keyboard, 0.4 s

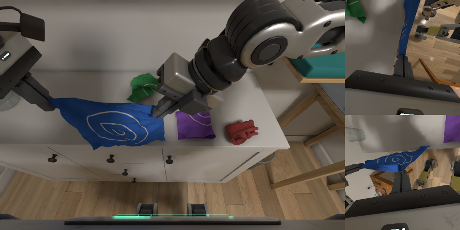R -28 245 184, -62 79 4, 79 61 8, 2. L -261 228 193, 9 100 0, 2 0 -100, 2. Base. Head 0 54. Camera 1285, 0 81 58, 100 0 0

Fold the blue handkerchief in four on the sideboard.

R> r3 s23 l1 x2 L> f1 s12 x2
